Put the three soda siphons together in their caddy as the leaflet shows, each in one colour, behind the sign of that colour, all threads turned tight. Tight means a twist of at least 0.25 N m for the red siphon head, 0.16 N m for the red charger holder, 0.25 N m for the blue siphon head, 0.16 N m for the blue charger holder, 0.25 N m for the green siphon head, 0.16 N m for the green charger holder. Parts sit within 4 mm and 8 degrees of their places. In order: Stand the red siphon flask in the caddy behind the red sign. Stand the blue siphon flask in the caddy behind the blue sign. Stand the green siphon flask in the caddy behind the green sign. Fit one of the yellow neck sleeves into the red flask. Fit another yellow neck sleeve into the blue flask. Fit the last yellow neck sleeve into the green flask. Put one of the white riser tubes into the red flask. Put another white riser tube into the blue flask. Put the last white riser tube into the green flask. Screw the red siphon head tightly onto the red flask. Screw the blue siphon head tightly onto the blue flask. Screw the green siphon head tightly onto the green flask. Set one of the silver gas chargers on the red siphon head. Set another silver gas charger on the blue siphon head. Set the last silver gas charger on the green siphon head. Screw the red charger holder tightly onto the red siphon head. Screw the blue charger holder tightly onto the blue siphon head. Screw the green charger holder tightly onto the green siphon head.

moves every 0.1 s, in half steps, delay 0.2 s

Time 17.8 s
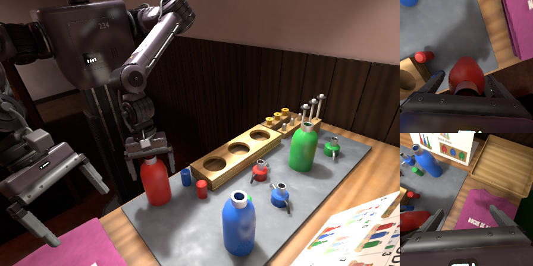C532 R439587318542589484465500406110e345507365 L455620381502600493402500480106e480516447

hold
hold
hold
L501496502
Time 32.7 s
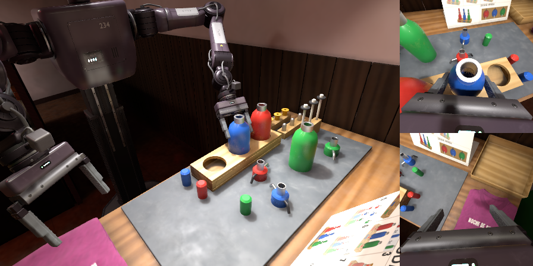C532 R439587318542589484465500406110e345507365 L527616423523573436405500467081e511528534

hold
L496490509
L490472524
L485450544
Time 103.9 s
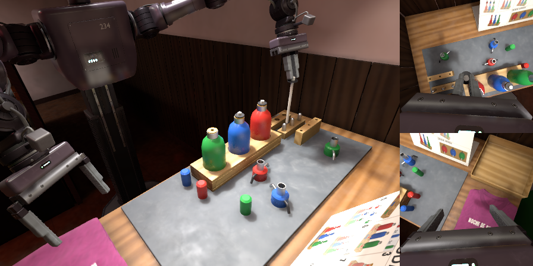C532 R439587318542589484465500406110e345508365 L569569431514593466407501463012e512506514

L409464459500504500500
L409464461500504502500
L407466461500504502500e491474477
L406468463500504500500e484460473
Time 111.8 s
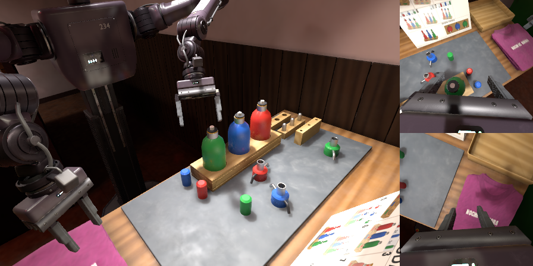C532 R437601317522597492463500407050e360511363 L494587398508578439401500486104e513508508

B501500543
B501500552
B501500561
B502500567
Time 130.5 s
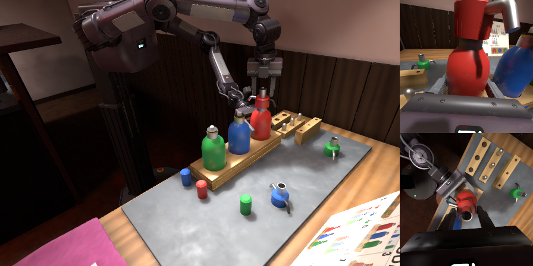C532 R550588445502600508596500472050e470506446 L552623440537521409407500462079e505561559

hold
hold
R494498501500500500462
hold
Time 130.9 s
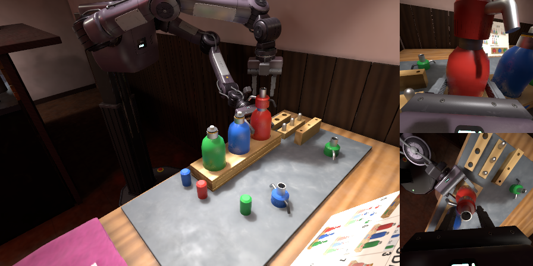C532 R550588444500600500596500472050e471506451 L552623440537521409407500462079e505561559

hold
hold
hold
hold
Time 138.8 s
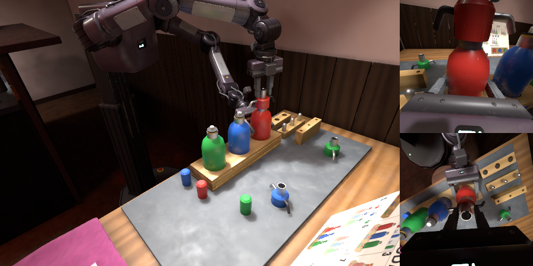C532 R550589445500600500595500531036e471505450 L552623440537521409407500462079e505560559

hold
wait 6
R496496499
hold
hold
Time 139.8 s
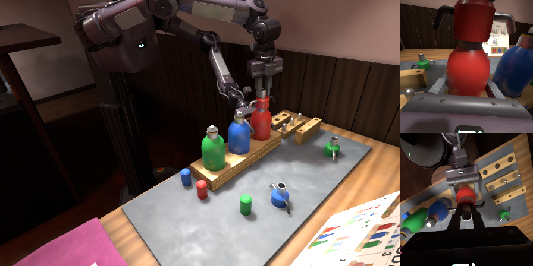C532 R550589445500600500595499531024e471505450 L552623440537521409407500462079e505560559

R494496501
R494496501498508500500 L495496503
R494496501500544500500
R496498501500584500500e515542514
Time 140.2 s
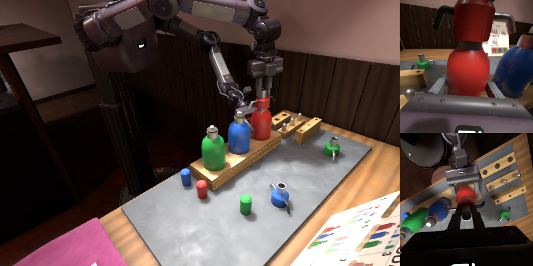C532 R550589444500600501595499531024e471505450 L552623440537521410407500462079e505560559

R496498501500600500500
R494498501500604500500
R493498502498604500500e507520512
R493498502499602498500e501504504
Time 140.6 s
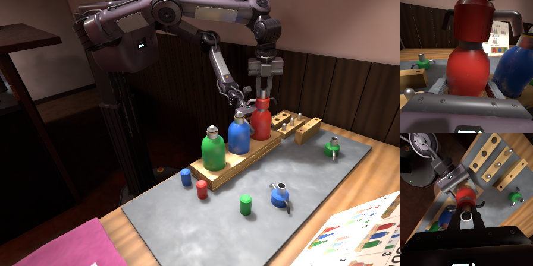C532 R550589444500600501598500479024e473510452 L552622440537521410407500462079e505560559

R492498500500602498500e501506502
R494498501500602498500e503510503
R494498501500604498500e502510507
R494498501500604498500e501504506
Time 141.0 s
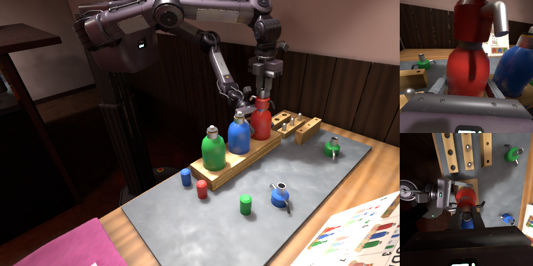C532 R550589444500600500553500415024e473511452 L552622440537521410407500462079e505560559

R494498501500604498500e501504506
R494498501500604498500e502510507
R494498501500602498500e502510507
R494498501499602498500e502508509
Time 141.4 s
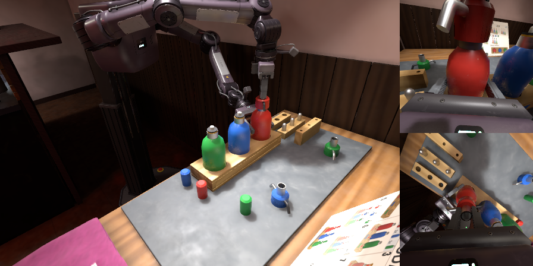C532 R550589444500600500486500401024e473511452 L552623440537521410407500462079e505560559

R493498502499604498500e502510507
R494498501500604498500e501504506
R496498501500604498500e502506507
R496498501500604498500e502508507
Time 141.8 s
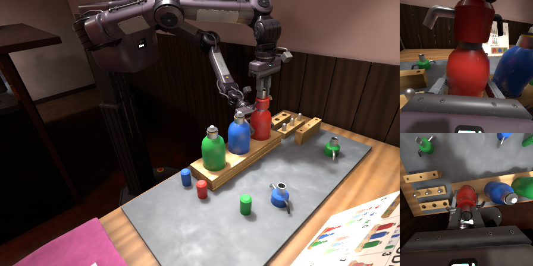C532 R550589444500600500414500449024e473512452 L552623440537521409407500462079e505560559

R495498503500604498500e502508509
R496498501500602498500e502508507
R496498501500602498500e502508507
R494498501499604498500e501506502
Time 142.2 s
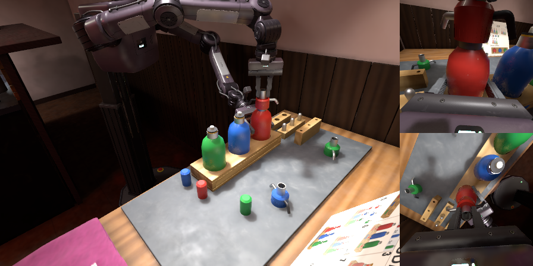C532 R550589444499600500403499526024e473512453 L552623440537521410407500462079e505560559

R494498501499604498500e501506504
R496498501499604498500e503508505
R496498501499604498500e503508505
R496498501499604498500e503510503
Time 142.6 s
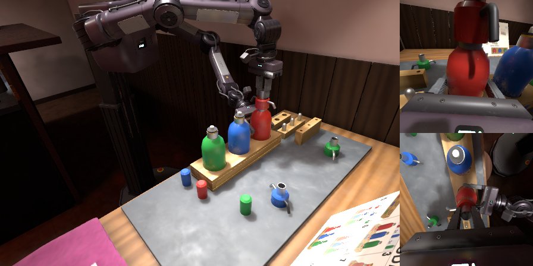C532 R550590445499600500450499587024e473511453 L552623440537521410407500462079e505560559

R494498499499602498500e502510507
R494498499499600498500e504514509
R494498501499584498500e505520512
R494498501499562498511
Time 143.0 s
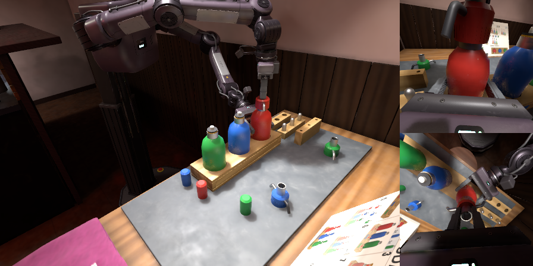C532 R550590445499600501527500596024e473512453 L552622440537521410407500462079e505560559

R494498501500534500500
Re504506507
R491498502499502498500
hold
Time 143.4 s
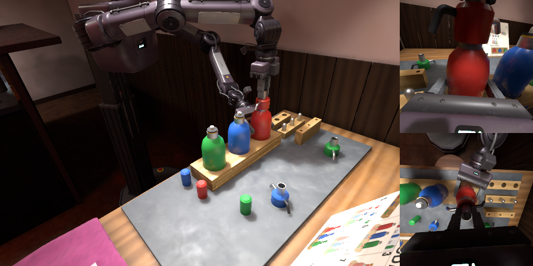C532 R550590444500600501568500573024e474515455 L552622440537521410407499462079e505560559

hold
R491498502500492500500
R493498502500454500500
R491500502500414500500
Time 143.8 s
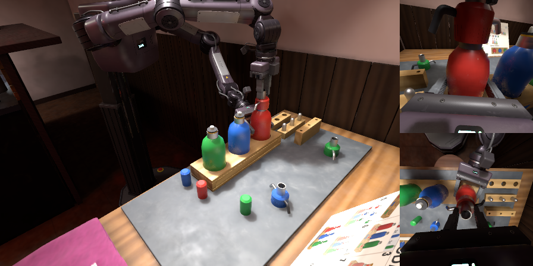C532 R550589444500600500569500572035e473513453 L552623440537521410408500462079e505560559

R490500500500398500500
R490498500500398500500
R492498500500398500500e501498506
R494498501500396500500e504510507
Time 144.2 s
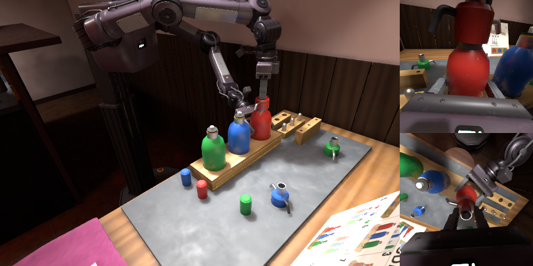C532 R550589445500600500521500598035e472509451 L552623440537521409407500462079e505560559

R495500503500396498500e504512507
R496500501500396498500e504510507
R494498501498396500500e506512510
R494498501498396500500e506512510
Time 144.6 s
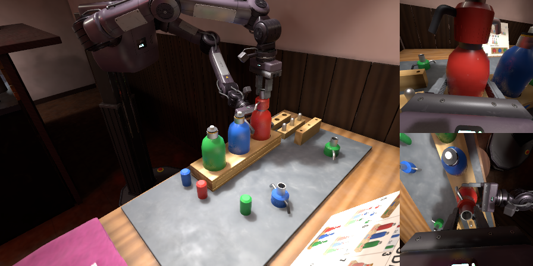C532 R550589445500600500445500583035e471507450 L552622440537521409407500462079e505560559

R493500502500396500500e504512507
R493500502500396500500e504512507
R494498501500396500500e504512507
R494498501500396500500e504510507
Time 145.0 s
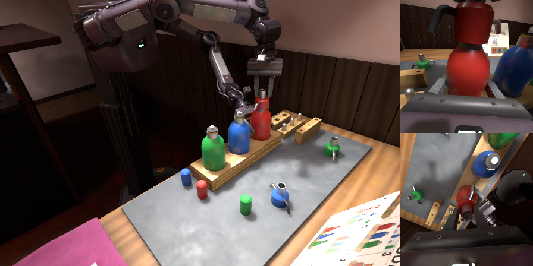C532 R550590445500600500402500518035e471507450 L552623440537521410407500462079e505560559

R494498501500394500500e504510507
R494498501500394500500e504512507
R494498501498396500500e504510507
R494498501499396498500e505512505
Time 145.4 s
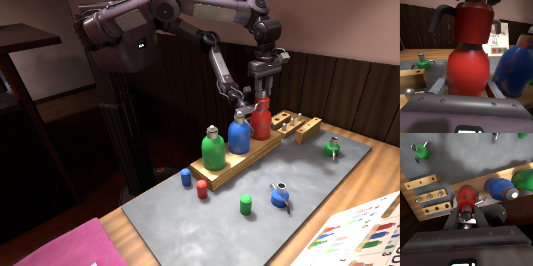C532 R550589444500600500419500441035e471507451 L552622440537521409407500462079e505560559

R494498501500396500500e505512505
R494500501500396500500e504508509
R494500501500396500500e504512507
R494498501500396500500e506514510
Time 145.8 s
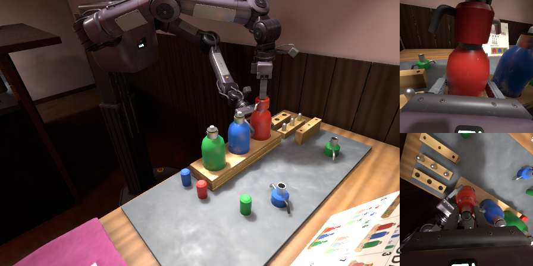C532 R550589444500600500486500401035e471507450 L552623440537521410407500462079e505560559

R493498502500396500500e504510507
R494498501500396500500e504512507
R494500501500396500500e504512507
R494500501500394500500e504510507
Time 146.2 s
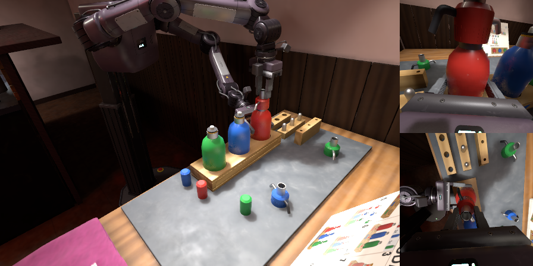C532 R550589445500600500562500421035e471506450 L552622440537521409407500462079e505560559

R494498501500396500500e503504505
R494498501500400500500e503506505
R494498501500416500500
R494500501500438500500
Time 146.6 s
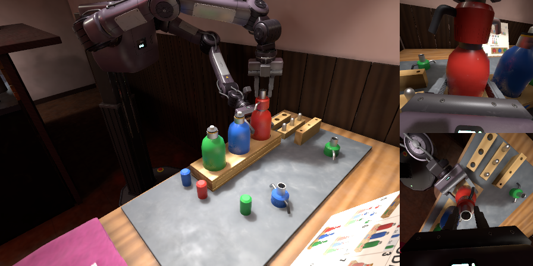C532 R550589444500600500599500490035e471506450 L552622440537521409407500462079e505560559

R493498502500466500500
R494498501
hold
R494500501500500500477
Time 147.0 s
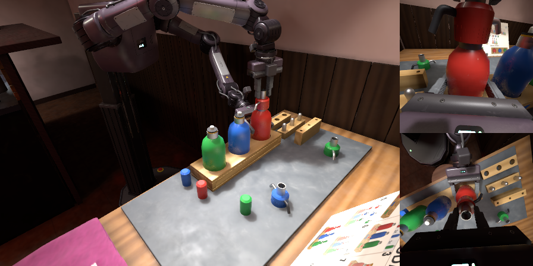C532 R550589444500600500593500537035e471505450 L552622440537521409407500462079e505560559

hold
hold
hold
hold
hold
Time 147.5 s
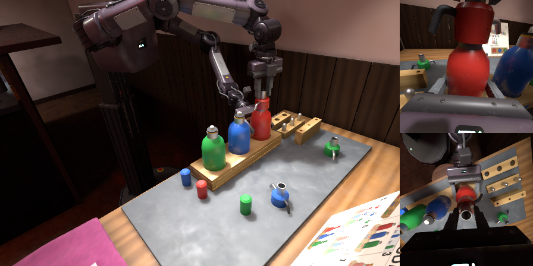C532 R550589444500600500592500538035e471505450 L552622440537521410407500462079e505560559

hold
hold
R496498501500546498500
R496500501500590498500e513540514
R496500501500604500500
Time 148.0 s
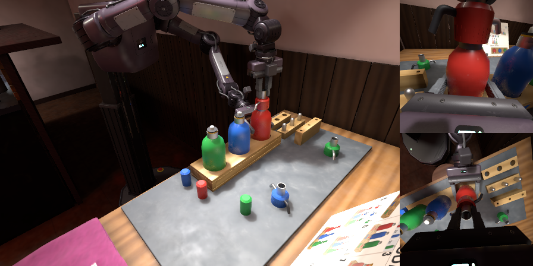C532 R550589444500600500592500538024e471505451 L552622440537521409407500462079e505560559

R495500503500604498500e509530514
R495500503499604498500e505516505
R494500501500604498500e503512505
R496500499500604498500e503510503
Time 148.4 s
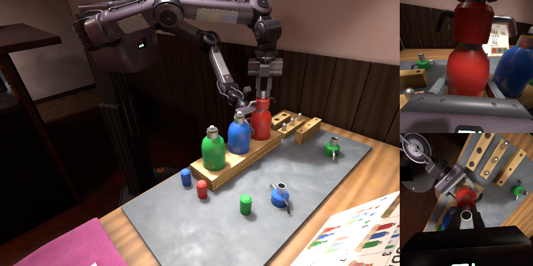C532 R550589444499600500594501466024e473511452 L552622440537521409407500462079e505560559

R496500501500604498500e502510507
R496500501499606498500e502510507
R496500501499606498500e502510507
R496500501499604498500e503510505
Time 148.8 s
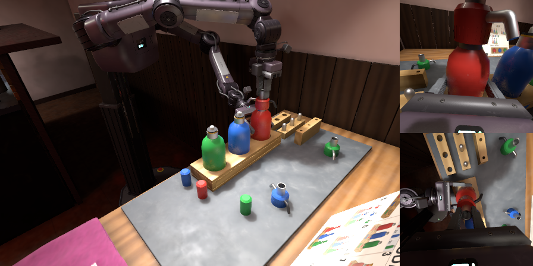C532 R550590444499600501541501409024e473512453 L552622440537521410407500462079e505560559

R496500501499604498500e503510503
R496500499499604498500e501504504
R496500499500604498500e502510507
R496500499500606498500e502510507
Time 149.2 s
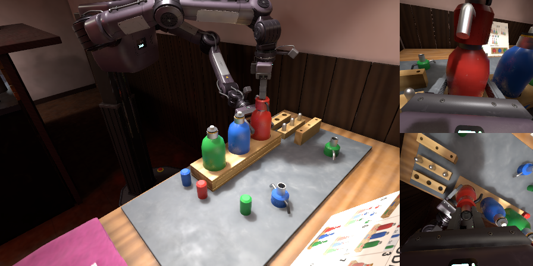C532 R550590445499600500462500407024e473512453 L552622440537521409407500462079e505560559

R496500501499606498500e502510507
R496500501499604498500e502510507
R496500501500604498500e501506504
R494500499500606498500e500502502
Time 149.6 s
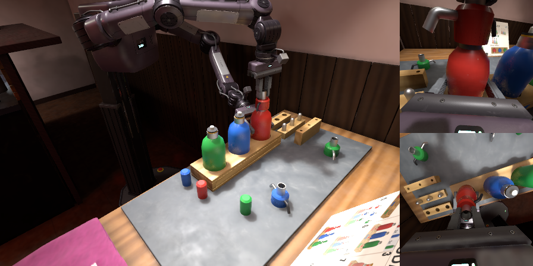C532 R550590445500600500407500463024e473512453 L552622440537521410407500462079e505560559

R494500499500606498500e501508502
R496500501500604498500e502510507
R496500501499604498500e502508509
R496500501499604498500e503510505
